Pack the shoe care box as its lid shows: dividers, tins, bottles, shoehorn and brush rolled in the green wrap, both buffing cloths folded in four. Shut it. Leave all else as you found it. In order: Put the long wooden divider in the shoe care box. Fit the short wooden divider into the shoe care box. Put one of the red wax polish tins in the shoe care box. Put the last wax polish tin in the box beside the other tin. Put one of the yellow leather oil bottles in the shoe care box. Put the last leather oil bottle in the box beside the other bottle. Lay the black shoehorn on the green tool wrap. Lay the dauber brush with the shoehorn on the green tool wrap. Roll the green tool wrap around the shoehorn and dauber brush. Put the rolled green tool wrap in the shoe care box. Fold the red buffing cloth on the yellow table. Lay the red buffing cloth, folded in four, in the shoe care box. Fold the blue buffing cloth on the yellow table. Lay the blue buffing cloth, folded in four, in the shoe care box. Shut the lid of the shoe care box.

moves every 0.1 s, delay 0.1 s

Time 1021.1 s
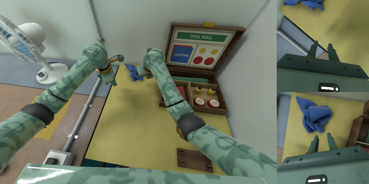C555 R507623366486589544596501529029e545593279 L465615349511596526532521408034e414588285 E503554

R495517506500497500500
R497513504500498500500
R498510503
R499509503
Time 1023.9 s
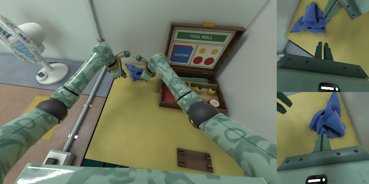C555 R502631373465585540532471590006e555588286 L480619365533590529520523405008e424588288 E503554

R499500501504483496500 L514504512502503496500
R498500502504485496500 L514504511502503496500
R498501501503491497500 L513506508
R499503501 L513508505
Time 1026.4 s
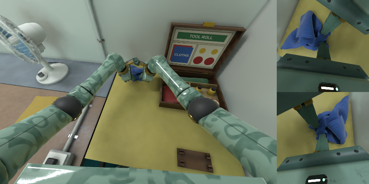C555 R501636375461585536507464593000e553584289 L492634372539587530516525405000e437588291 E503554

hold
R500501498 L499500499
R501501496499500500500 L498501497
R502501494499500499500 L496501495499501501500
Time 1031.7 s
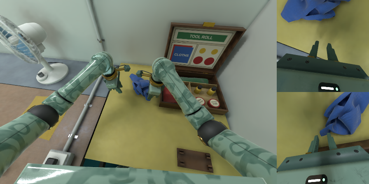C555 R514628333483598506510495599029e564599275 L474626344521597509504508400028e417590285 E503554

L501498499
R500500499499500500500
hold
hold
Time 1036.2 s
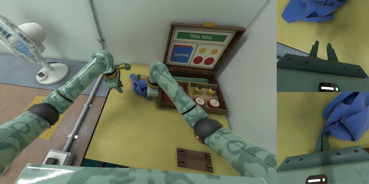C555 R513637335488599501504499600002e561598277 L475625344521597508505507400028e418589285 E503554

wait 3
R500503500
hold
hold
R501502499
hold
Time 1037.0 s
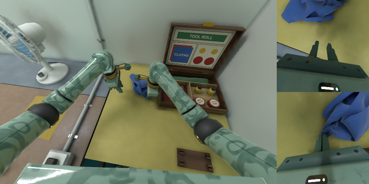C555 R513637335488599501504500600002e561598277 L475625344521597508505507400028e418589285 E503554

hold
R500503499
hold
hold
hold
R501502499
hold
hold
R500503499
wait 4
R501502499
hold
hold
R500503499
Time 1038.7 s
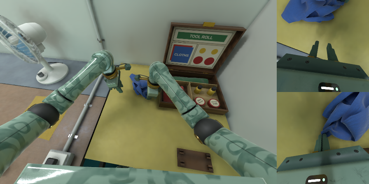C555 R513637335488599501505499600002e561598277 L475625344521597508505507400028e418589285 E503554

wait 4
R501502499
hold
hold
R500503499
hold
hold
hold
R501502499
hold
hold
R500503499
hold
hold
hold
R501502499
hold
hold
R500496499
R500492498
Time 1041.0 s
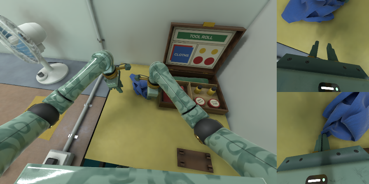C555 R513637335488599501504499600002e561598276 L475625344521597508505507400028e418589285 E503554

R500486498
R501483497
R501481497503501500500
R502481497506502500500
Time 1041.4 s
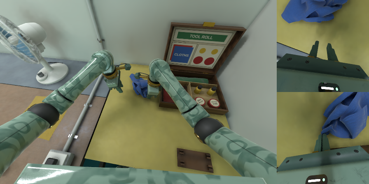C555 R513632334488599501505499600002e561597277 L475625344521597508505507400028e418589285 E503554

R503482496508502500500
R503482496508502500500
R503481496508502500500
R503481496509502500500
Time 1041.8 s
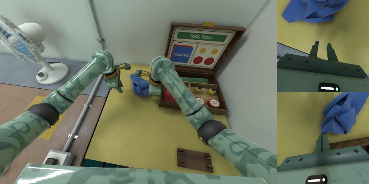C555 R514624333488598512507489599002e564599275 L475625344521597508505507400028e418589285 E503554

R502481496509502499500
R503481497508502499500e502503496
R503481497508501500500
R502482496508501500500
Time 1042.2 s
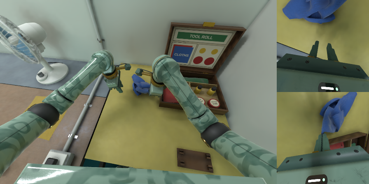C555 R516616331489596525510476596002e567600274 L475625344521597508505507400028e418589285 E503554

R502486497507501500500
R501490498504501500500
R501495499502501500500
hold
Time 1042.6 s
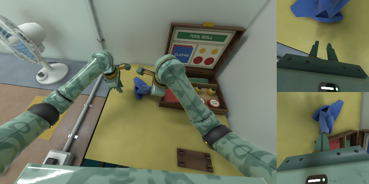C555 R516610330489593535512467594002e568600273 L475625344521597508505507400028e418589285 E503554

hold
hold
L506500498499496500500
L513500495499492500497
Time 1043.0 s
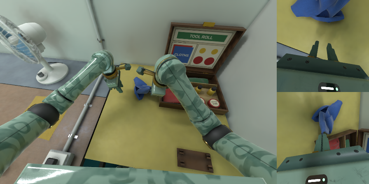C555 R517610330489593535512466593002e568600273 L475625343521597508505507400028e418589285 E503554

L519500492498489500500
R500499499 L522501490498487500500
L523501490498485500500
L524501490498485500500
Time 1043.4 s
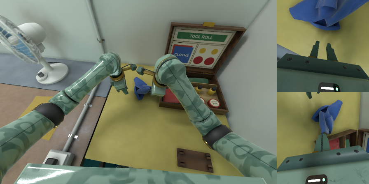C555 R517610330489593535512466593002e568600273 L483626340520598509523504403025e422590286 E503554

L524500490497485500500
L522501491498486500500
L519504493499490499500
L516506496499494499500
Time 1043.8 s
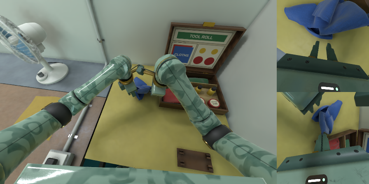C555 R517610330489593535512466593002e568600273 L493626337518598510543501410025e428591287 E503554

L513508498
L511508499
L508507500
L505504500
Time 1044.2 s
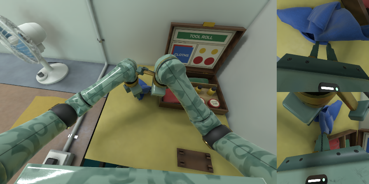C555 R517610330489593535512466593002e568600273 L498630336518598509546500411025e433592286 E503554

L503502500
hold
hold
hold
L502502501
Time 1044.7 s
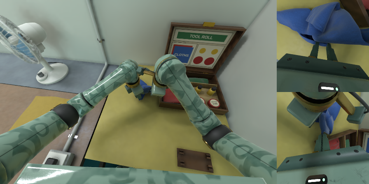C555 R517610330489593535512466593002e568600273 L499631336519598509546500411025e434593286 E503554

L504505502
L503506502
L500506502
L499507502
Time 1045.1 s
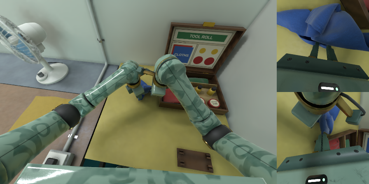C555 R517610330489593535512466593002e568600273 L500633337518598509546500411025e435593286 E503554

L499506503500500500497
L499504502
hold
hold
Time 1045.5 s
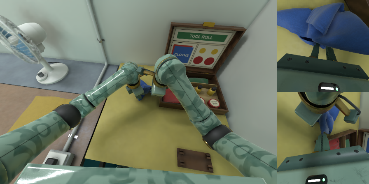C555 R517610330489593535512466593002e568600273 L500635338518598509546500411022e436593286 E503554

hold
hold
hold
L501500500505500503500
L502500500510500505500
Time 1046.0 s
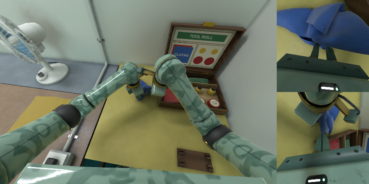C555 R517610330489593535512466593002e568600273 L500635338518598510546501411022e436593286 E503554

L501500499508500503500
L500500499503500501500
hold
hold
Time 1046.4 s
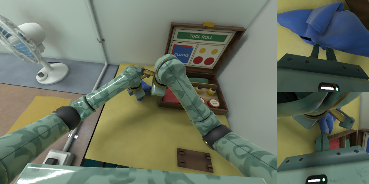C555 R517610330489593535512466593002e568600273 L500636338514597519546510412022e435594285 E503554

hold
hold
L500501500
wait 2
L500502500
L500502500500500500495
L500501501
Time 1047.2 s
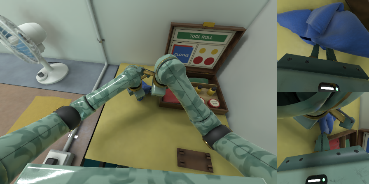C555 R517610330489593535512466593002e568600273 L500636339514597518546510412020e435594285 E503554

L499501502500500500495
L499501502
L499501502500500500497
L499502502
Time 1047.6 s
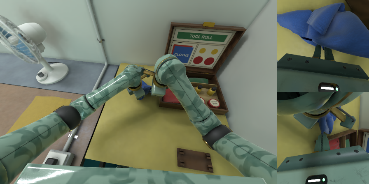C555 R517610330489593535512466593002e568600273 L500636339514597518546510412009e436594285 E503554

L498501502501500501497
L498501502
L498501502500500500500
L499502502
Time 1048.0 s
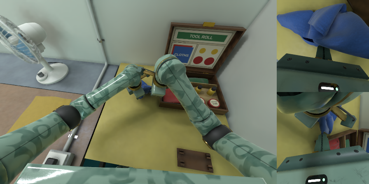C555 R517610330489593535512466593002e568600273 L500636340514597519545510412002e436594285 E503554

L499501502
L499501502
hold
hold
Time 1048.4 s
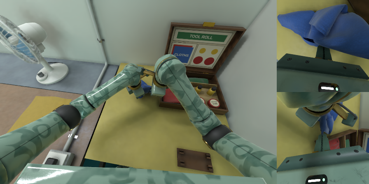C555 R517610330489593535512466593002e568600273 L499636341514597518545510411002e436593286 E503554

L499502500
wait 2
L498495500
L495490501
L492487501501502500495
L488488501500504500500
